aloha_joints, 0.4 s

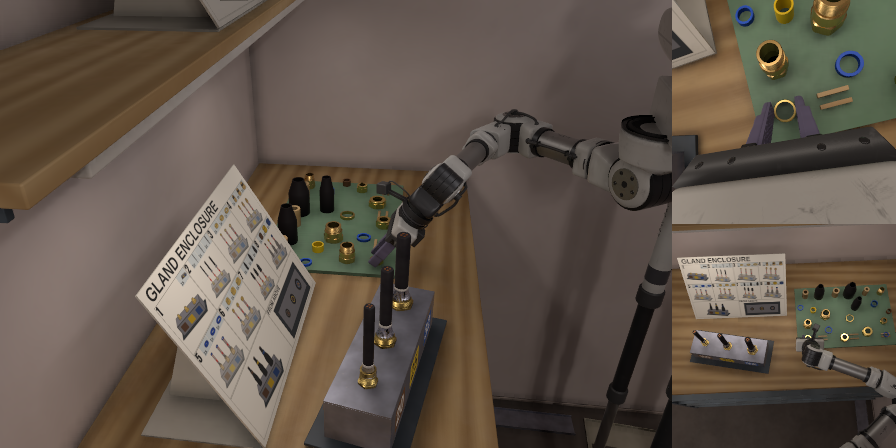R joints 54 87 -91 127 -127 80 73, 746 72 26, 57 3 -82, 4 -100 0, 30. Torso joints 627. Base. Camera 563 1127 708, 22 -84 -49, -97 -24 -1
[0.937, 1.511, -1.594, 2.215, -2.210, 1.394, 1.283, 0.27, 0.627, 0.000, 0.000, 0.000]

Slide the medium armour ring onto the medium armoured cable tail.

[0.819, 1.593, -1.447, 2.189, -2.069, 1.499, 1.318, 0.00, 0.627, 0.000, 0.000, 0.000]
